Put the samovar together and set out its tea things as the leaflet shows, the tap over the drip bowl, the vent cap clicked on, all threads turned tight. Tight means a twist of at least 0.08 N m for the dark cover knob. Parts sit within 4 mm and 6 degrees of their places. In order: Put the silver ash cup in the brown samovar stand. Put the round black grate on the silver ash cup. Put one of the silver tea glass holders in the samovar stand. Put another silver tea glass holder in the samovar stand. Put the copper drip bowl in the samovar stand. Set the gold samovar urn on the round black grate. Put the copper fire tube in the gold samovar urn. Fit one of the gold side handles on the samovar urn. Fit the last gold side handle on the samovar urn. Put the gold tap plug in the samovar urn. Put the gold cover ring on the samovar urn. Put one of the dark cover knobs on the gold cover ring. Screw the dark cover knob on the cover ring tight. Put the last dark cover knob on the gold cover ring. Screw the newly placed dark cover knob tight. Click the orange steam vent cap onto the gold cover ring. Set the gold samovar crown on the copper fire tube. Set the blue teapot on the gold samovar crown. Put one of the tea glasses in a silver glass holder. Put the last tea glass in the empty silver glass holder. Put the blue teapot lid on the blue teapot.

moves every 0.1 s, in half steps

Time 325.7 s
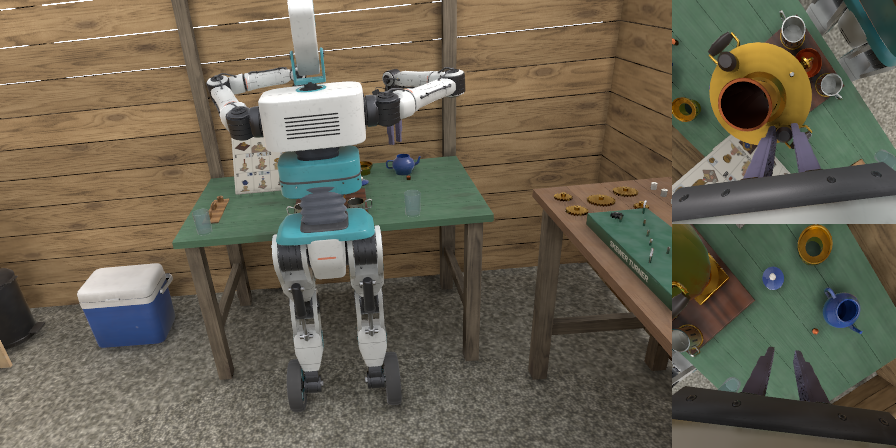C526 R548663769500600500573500568035e596595712 L457647749500600500451500413027e383584735

hold
L500502500500514500504
L500502500500536500500
L500502500500568500500
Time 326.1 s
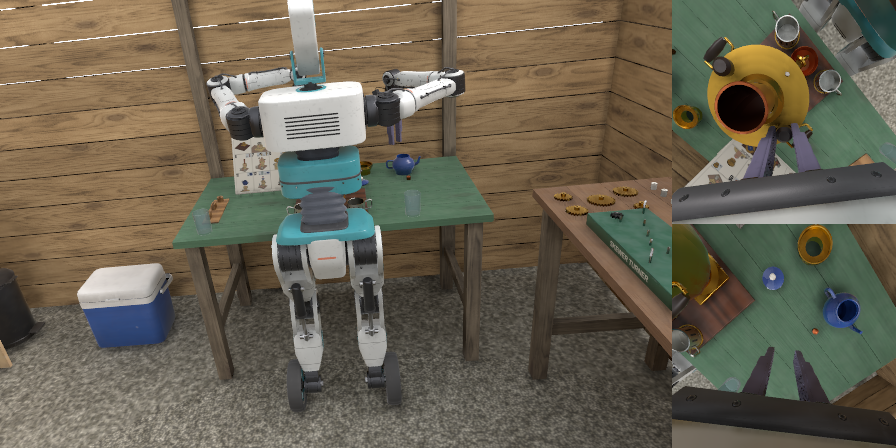C526 R548664769500600500573500568035e596595712 L457647749500600500440500420027e383585735

L500502502500594500500e500508502
L500502502500606500500
L500502502502610498500
L500502502502610498500
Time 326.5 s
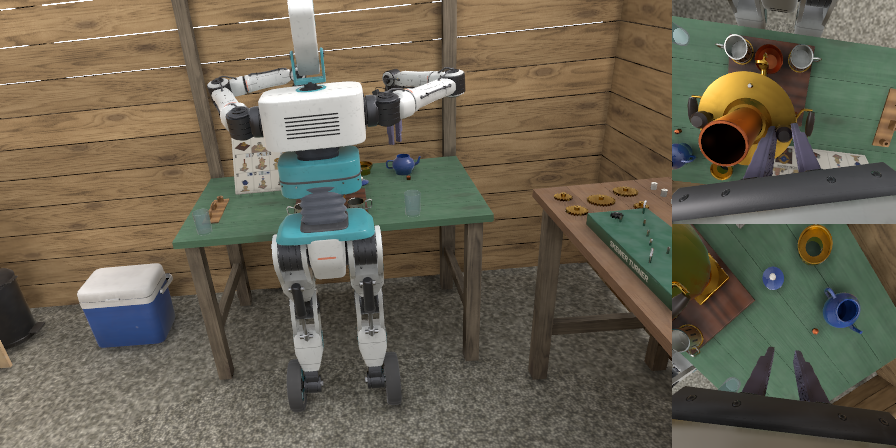C526 R548663769500600500573500568035e596595712 L457647749501600500402501482027e383587736

L500502500502610500500
L502502500502610500500e500510502
L502502500500610500500
L502502500500610500500
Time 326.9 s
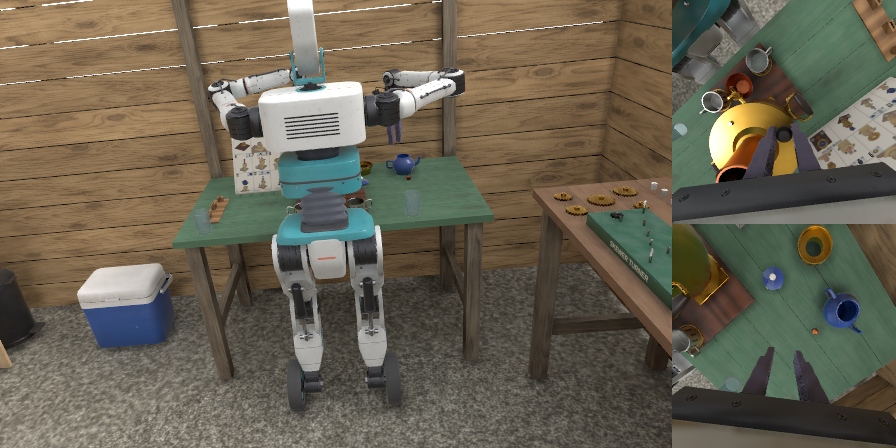C526 R548663769500600500573500568035e596595712 L457647749500600500420501560027e383590736

L502502500502610500500
L502502500502610500500e502510502
L502502500500608500500
L502502500500608500500
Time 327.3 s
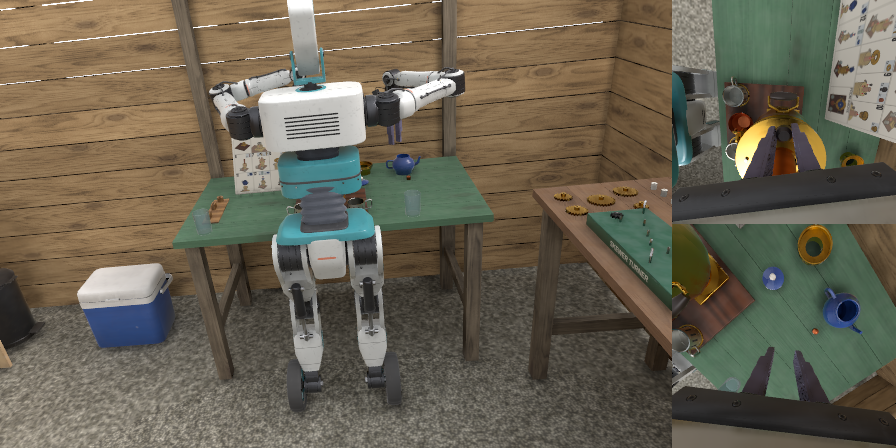C526 R548664769500600500573500568035e596595712 L457647749500600500480500598027e384593737

L502502498502610498500
L502502498502610498500e500506500
L502502500500610500500
L502502500500610500500
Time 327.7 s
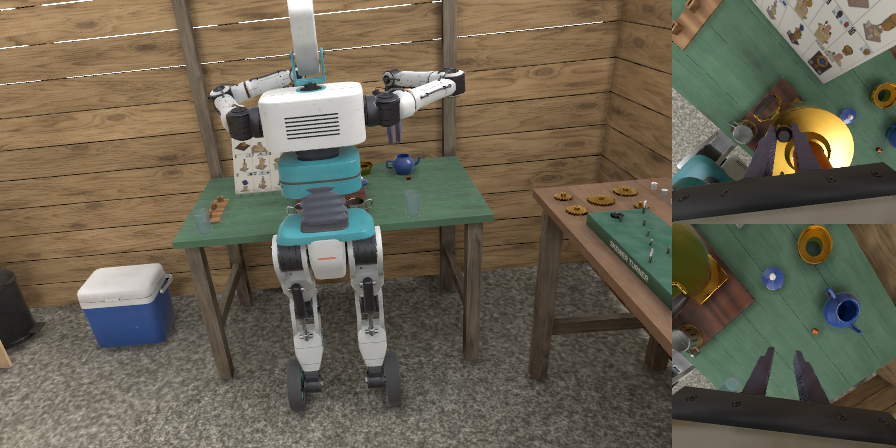C526 R548664769500600500573500568035e596595712 L457647749500600500566500575027e384595737

L500502498502602498500
L500502498502564500500
L500502498500522500500
hold
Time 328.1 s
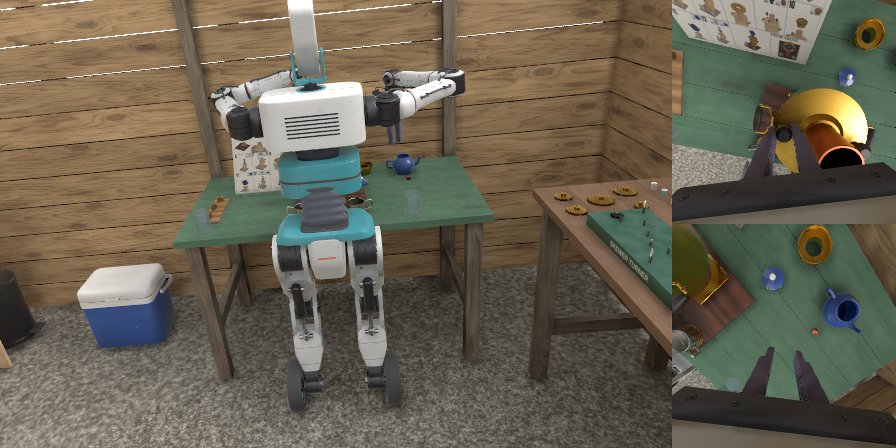C526 R548663769500600500573500568035e596595712 L457647749500600500593500535027e385596737

hold
L500502500500500500510
L500502500500500500508
hold
hold
